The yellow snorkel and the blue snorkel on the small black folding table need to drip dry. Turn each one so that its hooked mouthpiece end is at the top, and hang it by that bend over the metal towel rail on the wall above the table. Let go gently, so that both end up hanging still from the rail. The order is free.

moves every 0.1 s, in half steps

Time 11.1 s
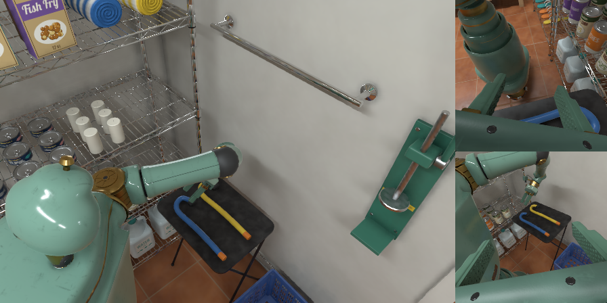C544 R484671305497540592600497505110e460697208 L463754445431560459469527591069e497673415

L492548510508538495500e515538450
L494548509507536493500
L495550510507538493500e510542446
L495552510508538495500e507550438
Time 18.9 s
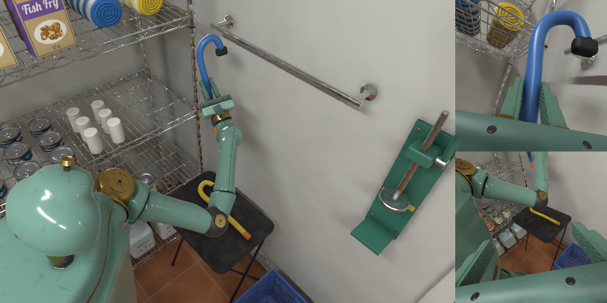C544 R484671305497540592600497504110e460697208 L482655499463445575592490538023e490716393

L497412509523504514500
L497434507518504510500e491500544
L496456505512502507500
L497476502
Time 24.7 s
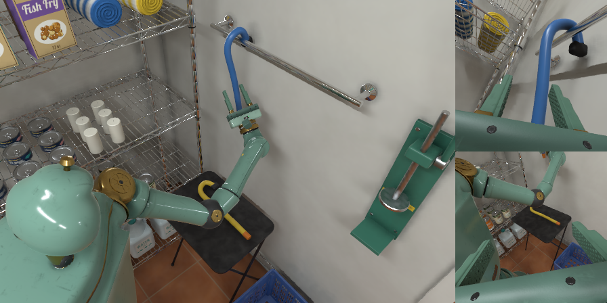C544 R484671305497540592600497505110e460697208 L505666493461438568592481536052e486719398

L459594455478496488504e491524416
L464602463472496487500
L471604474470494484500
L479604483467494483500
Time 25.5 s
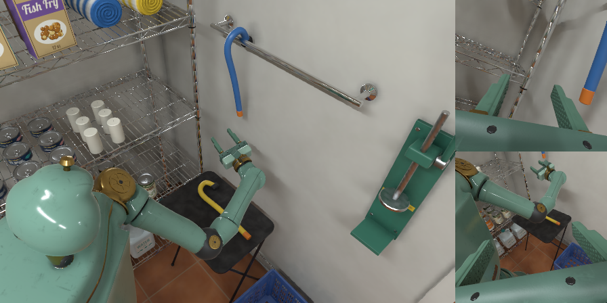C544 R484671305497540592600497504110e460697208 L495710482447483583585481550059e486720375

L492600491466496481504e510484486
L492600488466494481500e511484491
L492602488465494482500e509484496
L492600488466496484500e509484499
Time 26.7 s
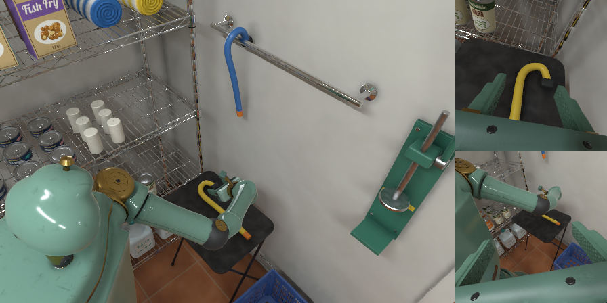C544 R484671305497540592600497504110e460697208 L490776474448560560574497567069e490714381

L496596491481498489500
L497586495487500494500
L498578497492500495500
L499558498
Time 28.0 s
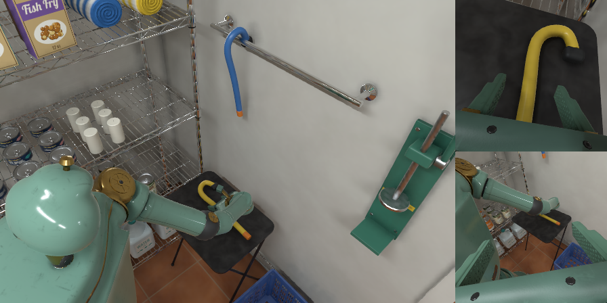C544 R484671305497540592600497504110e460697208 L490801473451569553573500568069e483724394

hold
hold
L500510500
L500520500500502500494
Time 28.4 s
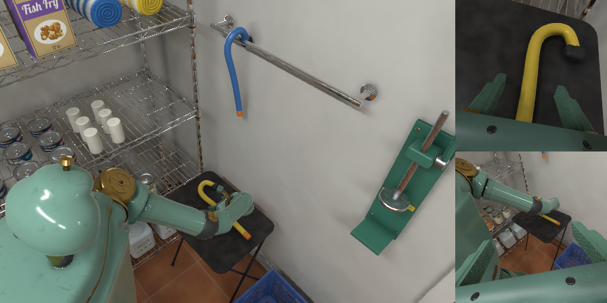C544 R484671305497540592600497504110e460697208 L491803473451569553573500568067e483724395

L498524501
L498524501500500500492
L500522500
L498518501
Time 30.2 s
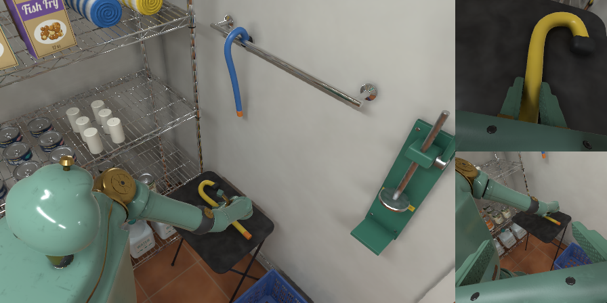C544 R484671305497540592600497504110e460697208 L490809473451569553574500567023e479727401

L500460500
L502434499503500501500e536470446
L502414496508500505500e538464442
L507400493515502509500e529468438
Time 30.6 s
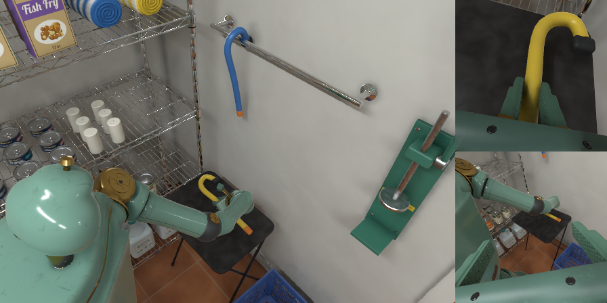C544 R484671305497540592600497504110e460697208 L491796473451568555574499567023e486721390

L513392491523504514500e519474438
L520394490528504518500
L521402489532504520500
L521406489535506520500
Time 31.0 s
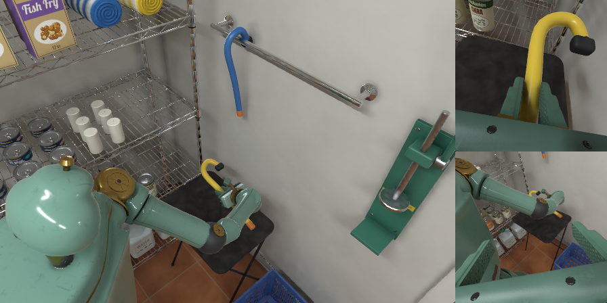C544 R484671305497540592600497505110e460697208 L495774471447551568577495564023e488717378

L520408487535506520500
L522408486535506518500
L524408485535506518500
L522406486535506520500e494502480
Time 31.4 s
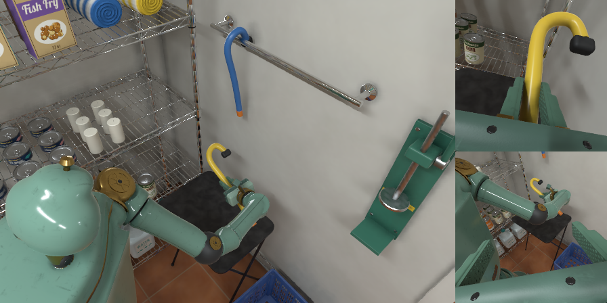C544 R484671305497540592600497505110e460697208 L499754467445525580580490559023e486719371

L523400488535506520500e496498483
L521394489536506519500e496500486
L520388490536506519500
L517384494534506519500
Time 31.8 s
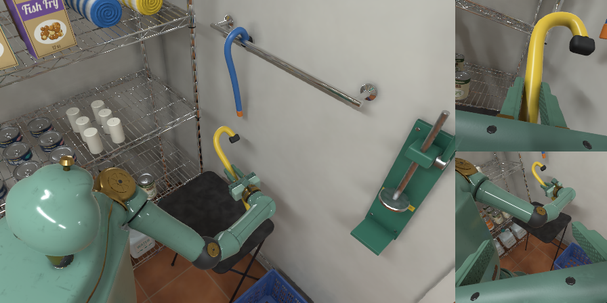C544 R484671305497540592600497505110e460697208 L504732465447496585584488552023e485718367

L516382495533506517500
L513380499533506517500
L510380501530506516500e502500499
L507378503529504515500e503496501
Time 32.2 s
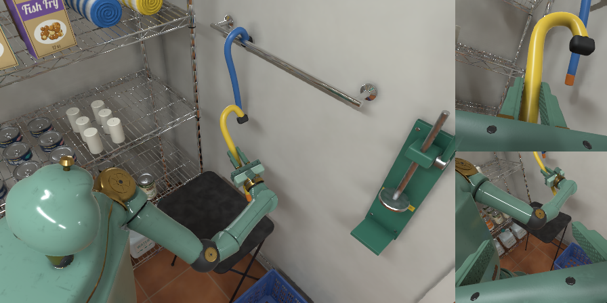C544 R484671305497540592600497504110e460697208 L506707465453471583588488546023e484718365

L505380504529504515500e504498507
L503384508526504514500
L501384509523504514500
L499382510522504512500
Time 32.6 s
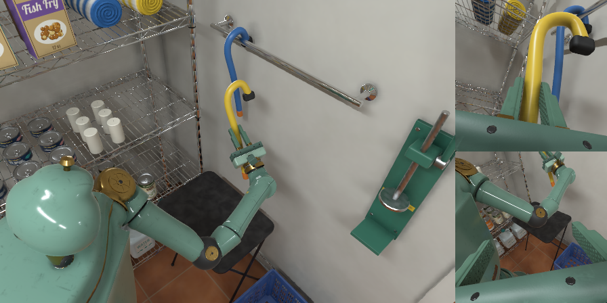C544 R484671305497540592600497504110e460697208 L507681466459452577590489542023e486718367

L499384510522504512500e512492523
L499384510522504512500e515490526
L499386510522504512500e513492532
L498398508519504511500
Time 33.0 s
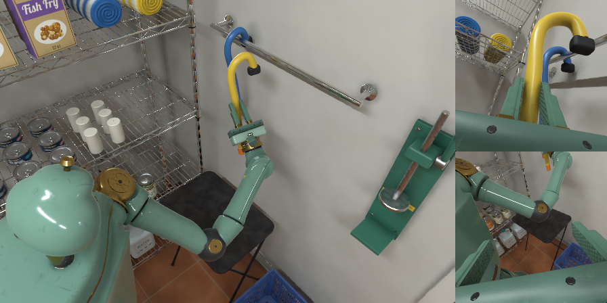C544 R484671305497540592600497504110e460697208 L507656468465437570592491538023e489715373

L497412507517504508500
L499436506512504507500
L499454503509502506500
L498476501
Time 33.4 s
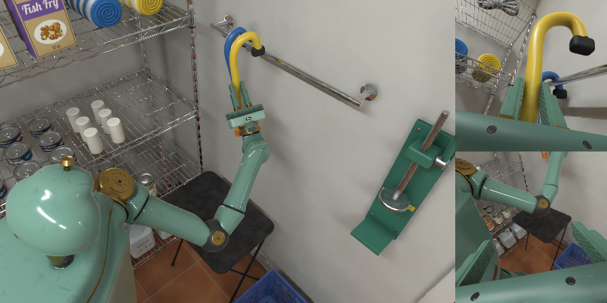C544 R484671305497540592600497504110e460697208 L507641469471429564594493535023e491714379

hold
hold
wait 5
L513498506502500499500
L531496511502500496500
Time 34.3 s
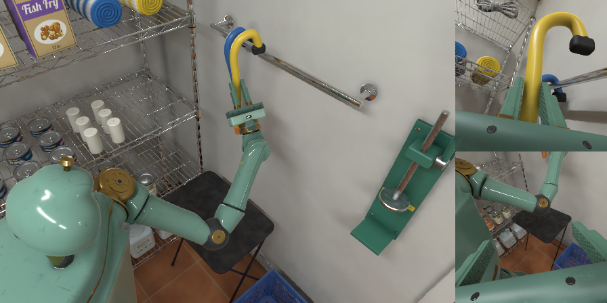C544 R484671305497540592600497504110e460697208 L508641470471428563593492535023e491714381

L547496517
L556496521501502497500
L559494521502502496500
L559496521502502496500e519458540
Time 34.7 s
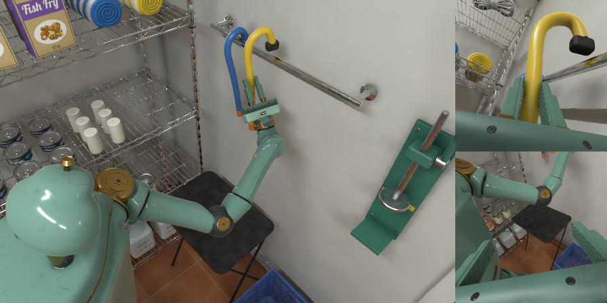C544 R484671305497540592600497504110e460697208 L520640474468428562593489534023e495708389

L550508518502500496500
L540522514502500496500
L525532510501502497500
L510538505501502497500
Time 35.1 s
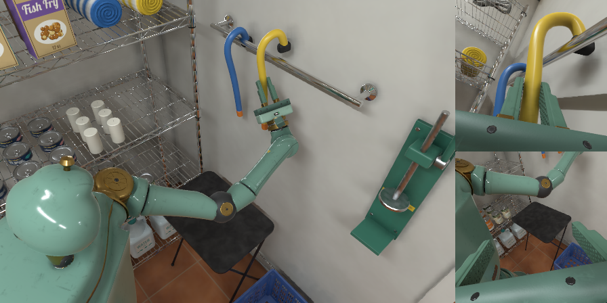C544 R484671305497540592600497504110e460697208 L529644477466428561593485534023e496703396

L504538502501500494500
L503536501
L501530502502500496500
L499524503502500496500
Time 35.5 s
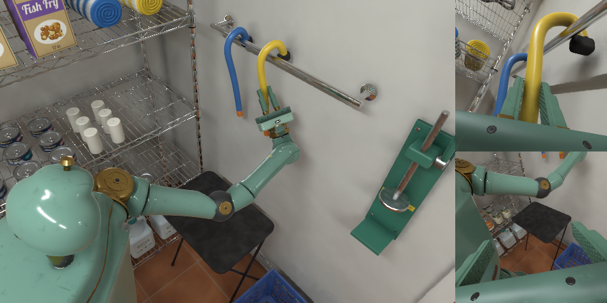C544 R484671305497540592600497504110e460697208 L530652477465429560593483534023e495705399

L496512500
hold
L496498498
hold
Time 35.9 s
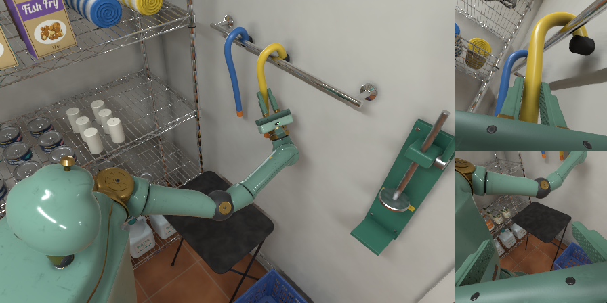C544 R484671305497540592600497504110e460697208 L530654478464429561592482534023e495705399

hold
L494500499501500497500
L493504497
L495506496
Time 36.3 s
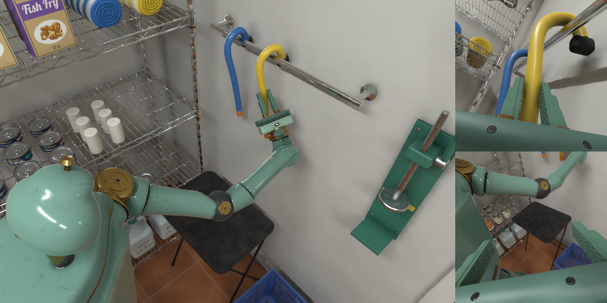C544 R484671305497540592600497504110e460697208 L530655477464429561592482534023e494705399

L496506498
L497498499
hold
hold
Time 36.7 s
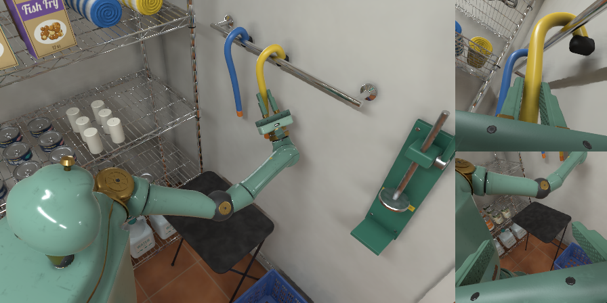C544 R484671305497540592600497504110e460697208 L530655477464429561592481534023e494706399

hold
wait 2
L496498498502500499510
L496498498501500497508
hold
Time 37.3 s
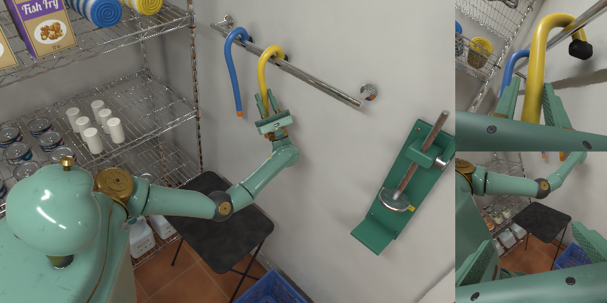C544 R484671305497540592600497504110e460697208 L530655477463429560592481534031e494706399

hold
L500500500500500500513
hold
L501502494500500500506
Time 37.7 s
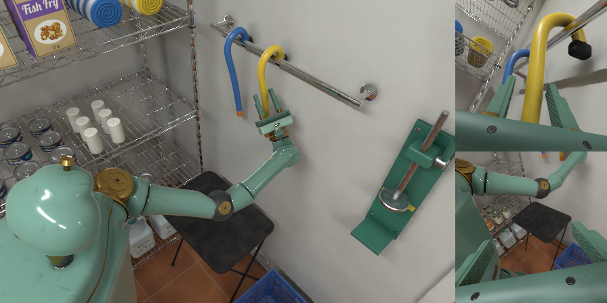C544 R484671305497540592600497504110e460697208 L530655477463430561592480534044e494705399

L505506482
L511512469500500500504
L515516457
L510524449502500499507
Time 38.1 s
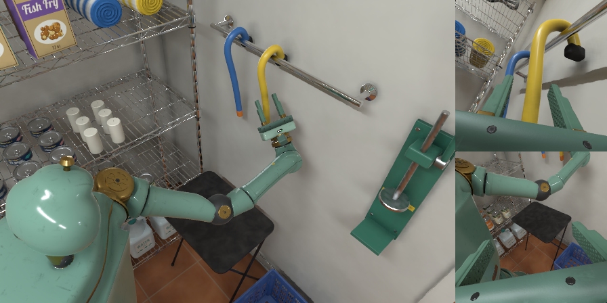C544 R484671305497540592600497504110e460697208 L532658471463430561592481534050e494707396

L489538443
L466550441500498500508
L449558443500498500500
L442560447500500500507e455558434
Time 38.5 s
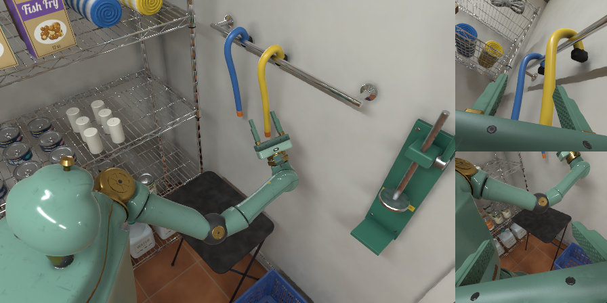C544 R484671305497540592600497505110e460697208 L527668458463429560592481534065e489717384

L439562449e450552434
L440558451502498499506e450546442
L447552455
L456544464
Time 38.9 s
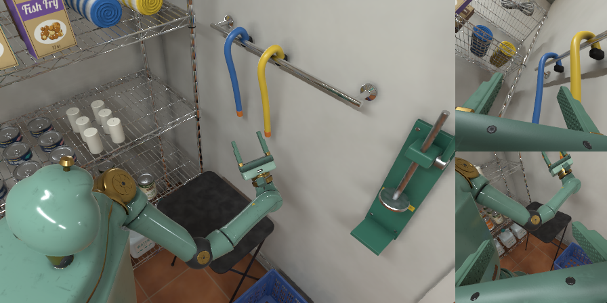C544 R484671305497540592600497505110e460697208 L515681448464429560592481533078e478728370

L467530474e466526484
L477518484e473522499
L490508492
L496502498500500500503
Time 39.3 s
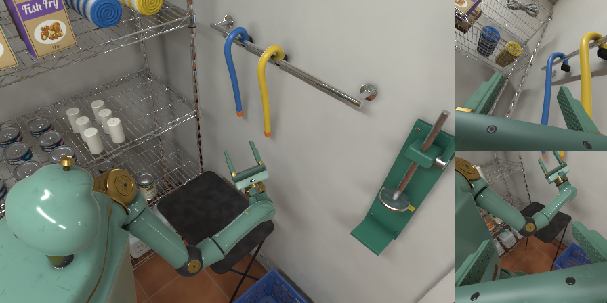C544 R484671305497540592600497505110e460697208 L510686444463429560592481534078e472732368

hold
hold
hold
hold
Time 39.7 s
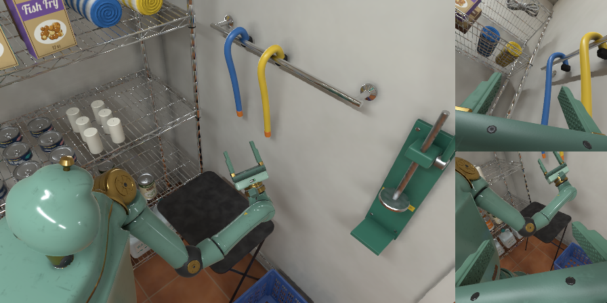C544 R484671305497540592600497504110e460697208 L510686444463429560592481534081e472732368

hold
hold
hold
hold
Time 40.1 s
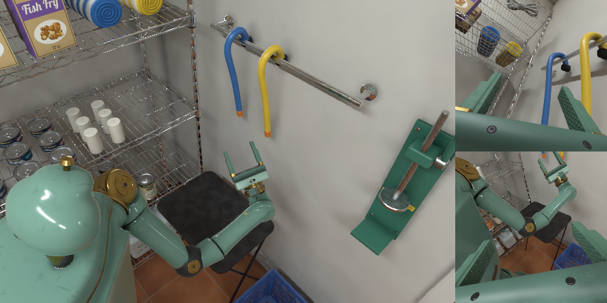C544 R484671305497540592600497504110e460697208 L510686444463429560592481534081e472732368

done
